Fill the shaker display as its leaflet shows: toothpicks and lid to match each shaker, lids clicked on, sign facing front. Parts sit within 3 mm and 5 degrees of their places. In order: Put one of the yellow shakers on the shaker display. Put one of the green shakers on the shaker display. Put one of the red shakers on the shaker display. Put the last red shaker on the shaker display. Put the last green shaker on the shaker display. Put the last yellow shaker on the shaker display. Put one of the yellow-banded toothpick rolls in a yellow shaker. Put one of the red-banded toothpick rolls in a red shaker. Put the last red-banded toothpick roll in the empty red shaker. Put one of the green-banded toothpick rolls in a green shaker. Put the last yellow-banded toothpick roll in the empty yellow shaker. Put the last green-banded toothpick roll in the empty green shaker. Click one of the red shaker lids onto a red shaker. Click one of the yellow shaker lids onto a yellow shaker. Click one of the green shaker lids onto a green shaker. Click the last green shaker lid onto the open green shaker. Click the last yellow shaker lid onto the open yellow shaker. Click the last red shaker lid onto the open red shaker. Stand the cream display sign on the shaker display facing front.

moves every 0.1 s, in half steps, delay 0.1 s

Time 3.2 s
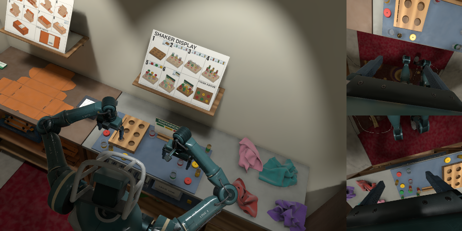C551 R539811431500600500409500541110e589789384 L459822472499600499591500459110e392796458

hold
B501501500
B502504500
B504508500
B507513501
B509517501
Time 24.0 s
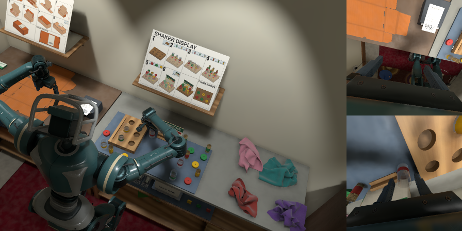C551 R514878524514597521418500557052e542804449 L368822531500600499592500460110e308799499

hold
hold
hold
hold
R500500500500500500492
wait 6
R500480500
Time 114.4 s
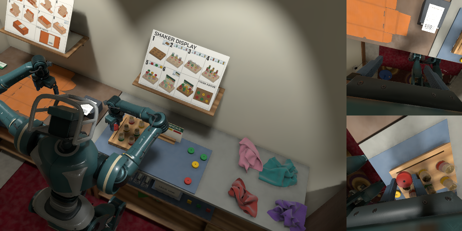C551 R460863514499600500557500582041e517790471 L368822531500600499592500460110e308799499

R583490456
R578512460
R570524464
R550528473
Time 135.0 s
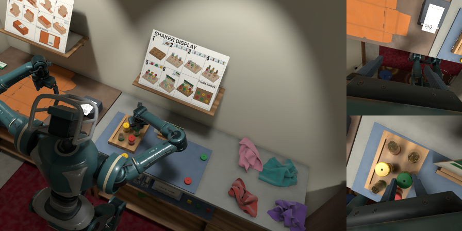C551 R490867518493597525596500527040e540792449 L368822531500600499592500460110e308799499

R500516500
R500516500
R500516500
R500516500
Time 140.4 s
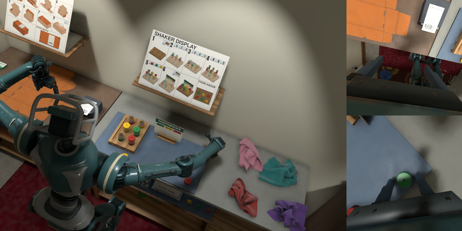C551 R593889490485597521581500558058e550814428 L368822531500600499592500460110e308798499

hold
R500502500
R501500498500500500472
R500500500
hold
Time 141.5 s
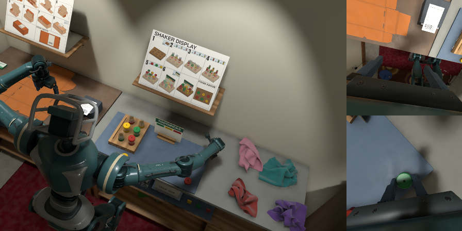C551 R593890490485597521581500558040e550815428 L368822531500600499592500460110e308798499

R492472501
R472470503
R449474506
R426476510
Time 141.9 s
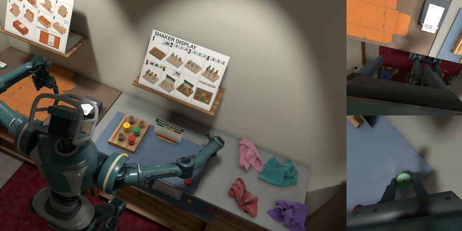C551 R591886491485597521581500558040e551812424 L368822531500600499592500460110e308798499

R410474513
R399474514
R395476513499500502500e500478474
R394476515e500476484
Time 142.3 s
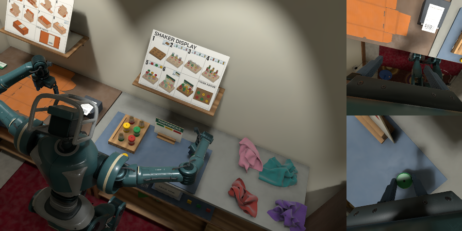C551 R572880493485597521581500558040e553807414 L368822531500600499592500460110e308798499

R395476516
R396476515
R395476513
R394476515
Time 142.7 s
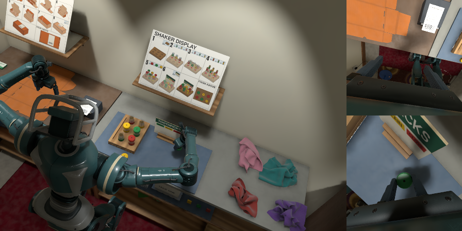C551 R550875496485597521581500558040e553803412 L368822531500600499592500460110e308799499

R395476516
R396476515
R396476515e493480541
R394476515e490472548
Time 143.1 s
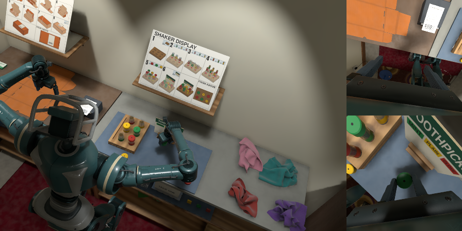C551 R527870500485597521581500558040e552800416 L368822531500600499592500460110e308799499

R396476515500500500500e486478556
R396476515e483482560
R396476515e479474562
R396476515
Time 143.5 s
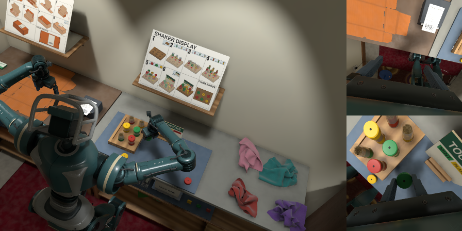C551 R505865503485597521581500558040e550795427 L368822531500600499592500460110e308799499

R396476515
R399482514
R402490514
R417502511
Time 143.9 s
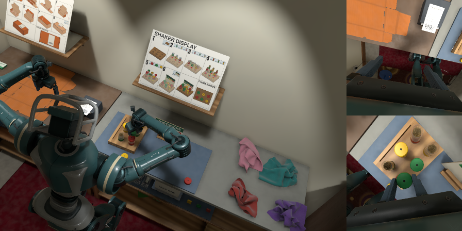C551 R482860506485597521581500558040e543790442 L368822531500600499592500460110e308799499

R438516510
R465526505e477502533
R485528503
R494518501500500500500
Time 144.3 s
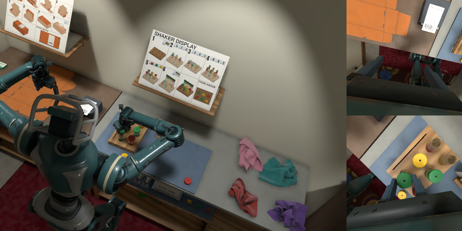C551 R468863508485597521581500558040e536789454 L368822531500600499592500460110e308799499

hold
hold
hold
R501506498
R501512498
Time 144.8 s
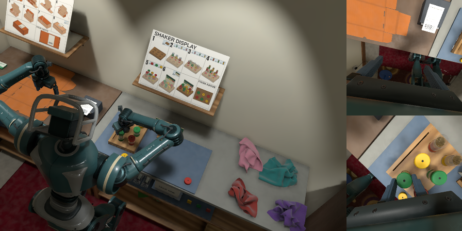C551 R468865508485597521581500558040e535790455 L368822531500600499592500460110e308799499

R500516500
R500518500
R500518500
R501520498
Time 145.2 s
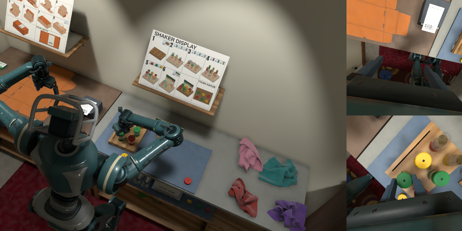C551 R468868508484596521581500558040e535791455 L368822531500600499592500460110e308799499

R500516500
R500516500
R501518498
hold
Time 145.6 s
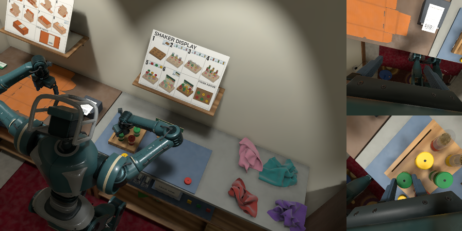C551 R467870508484596522581500558040e535793456 L367821530500600499592500460110e308799499

R502504497
R502492497
R501490498
hold
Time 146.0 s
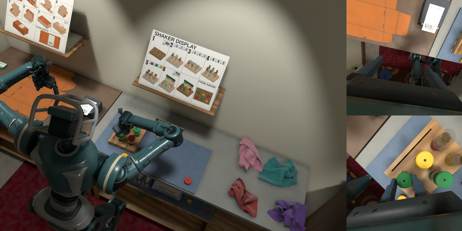C551 R467870508484596521581501558040e535793455 L368822531500600499592500460110e308799499

hold
hold
R500500503
hold
R500504503
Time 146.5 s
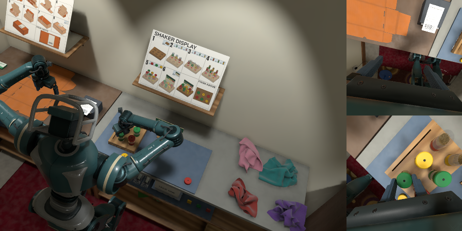C551 R467869508484596521581501558040e535792455 L368822531500600499592500460110e308799499

R500508503500500500514
R500508500500500500512
hold
hold
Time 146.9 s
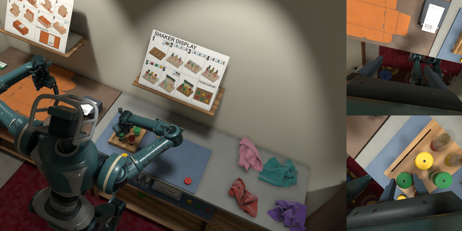C551 R468870508484597521581500558050e535793456 L368822531500600499592500460110e308799499

hold
hold
R501482496500502500500
R503462490500506500500
R509454469500510500500
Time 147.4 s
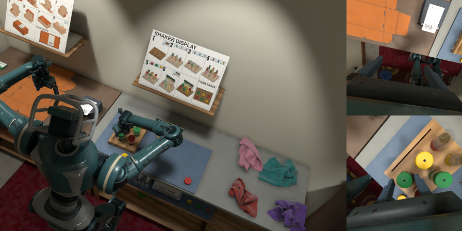C551 R468869508485597521582500558052e535792455 L368822531500600499592500460110e308799499

R515460448500516500506
R518478435500518500500e525478453
R521500432498518499500e525490456
R521532432498520499500e523510465
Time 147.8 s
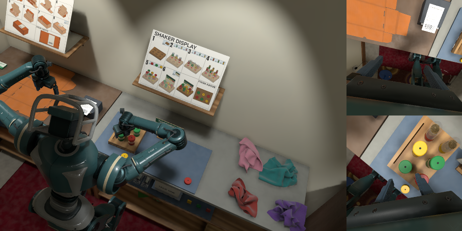C551 R470861498487596523587500549058e539787447 L368822531500600499592500460110e308799499

R520560437500524500500e523530475
R515574448500522500500e515540491
R510574465500520500500e508542503
R505560481500514500500
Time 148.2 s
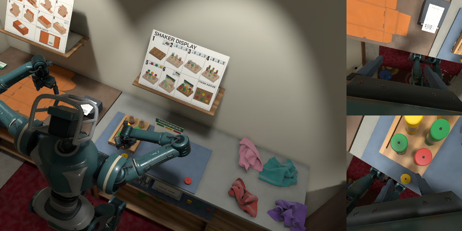C551 R475872485491597525594500534058e544792442 L368821530500600499592500460110e308799499

R501540493500508500500
R501520498
hold
hold
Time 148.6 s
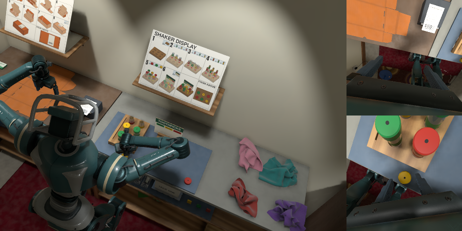C551 R475881483493596525596500527058e544798443 L368822531500600499592500460110e308799499

R500500500
R500502500
R500512500
R497524500
R497534500
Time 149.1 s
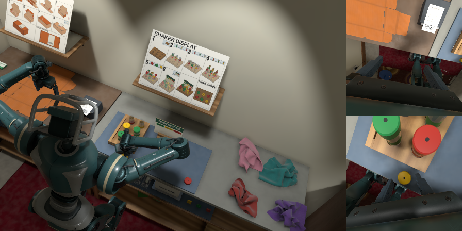C551 R475883482493597525596500528058e544799444 L368822531500600499592500460110e308799499

R500538500500502500500
R500528500
R500516500
hold
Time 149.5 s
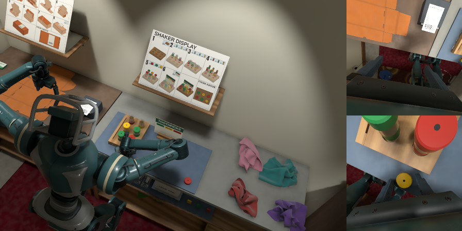C551 R475889483493597525596500527058e543804445 L368822531500600499592500460110e308799499

hold
hold
R500500500500500500472
hold
hold
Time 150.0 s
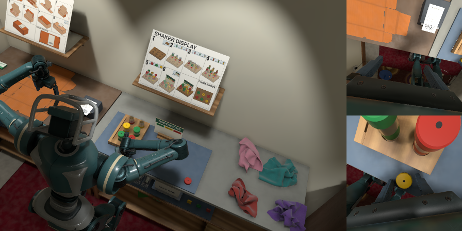C551 R475890482493597525596500527053e543805446 L368822531500600499592500460110e308799499

hold
hold
hold
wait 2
R500480500e501478498
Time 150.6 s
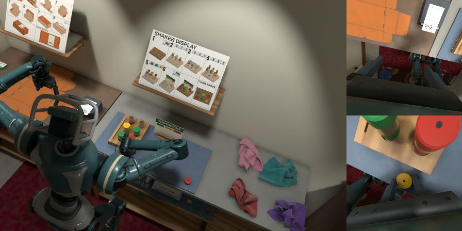C551 R475890482493597525596500527041e543805446 L368822531500600499592500460110e308799499

R500458500500502500500
R500438500500506500500
R502424504500510500500
R509416517498512499500e497446485
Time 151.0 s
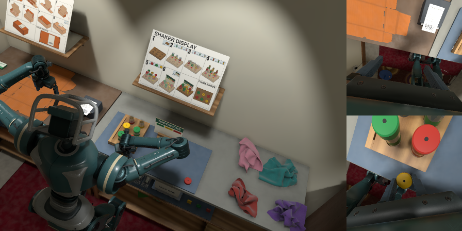C551 R475880483493596526597500524041e544799444 L368822531500600499592500460110e308799499

R514418534498512499500e496444486
R520430555500512500500e495458491
R530442572500514500500e494472498
R534458583500514500500e493484509
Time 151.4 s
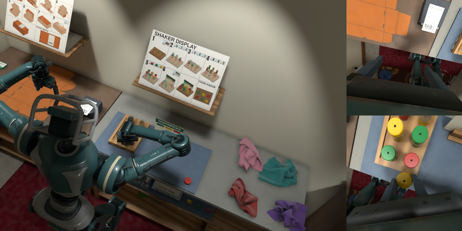C551 R479863492496597526599500514041e543789441 L368822531500600499592500460110e308799499

R536470590500514500500e485490522
R538486594500514500500e485498529
R539498595500512500500e483506535
R539510592502512501500
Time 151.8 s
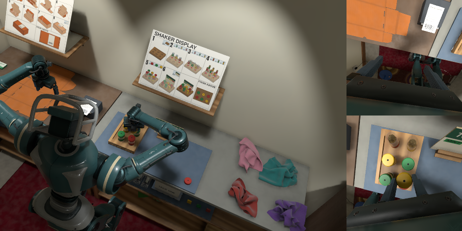C551 R487858511499597525600500504041e541787445 L368822531500600499592500460110e308799499

R536518590503514500500
R532522579501512498500
R526524567501510498500
R519524546
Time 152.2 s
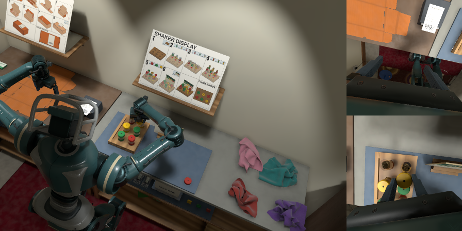C551 R494862529501597525600500495041e536790454 L368822531500600499592500460110e308799499

R513520528503504500500
R507512513
R502504504
hold
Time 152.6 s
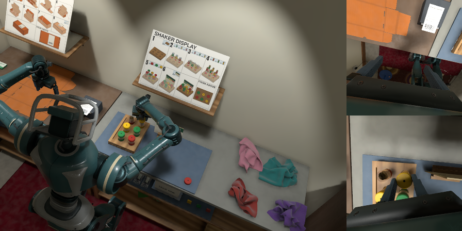C551 R496865535502597526600500493041e534794458 L368822531500600499592500460110e308799499

hold
R498506499
R497512500
R497518500
R500518500
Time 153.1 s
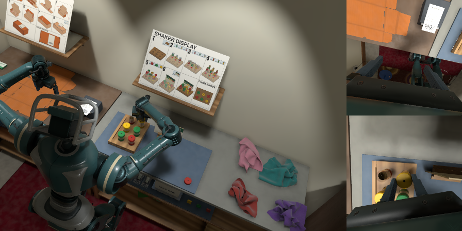C551 R496867535502597526600500493041e534794458 L368822531500600499592500460110e308799499

R500518500
R500516500
R500516500
R500516500
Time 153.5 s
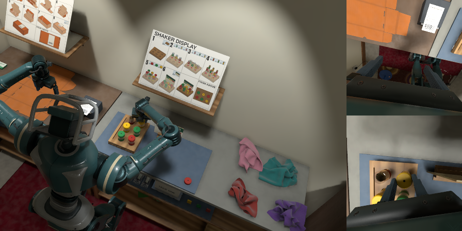C551 R496870535502597526600500493041e533796459 L368822531500600499592500460110e308799499

R501516498
hold
R500504497
R500492497
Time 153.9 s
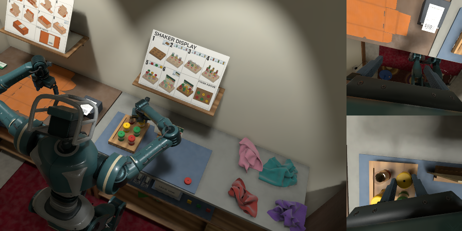C551 R496871535502596527600500493041e534796458 L367822530500600499592500460110e308799499

R500488500
R500490500e496488502
hold
hold
